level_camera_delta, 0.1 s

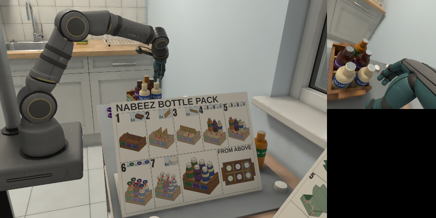R -19 324 1108, -14 99 4, 31 0 95, 42, tips 12 12 105, 18 67 106, 3 66 106. Base. Camera 540, 1 39 92, 100 -2 0

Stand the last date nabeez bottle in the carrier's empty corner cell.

R563482442491515477501t500500500i500500500m500500500
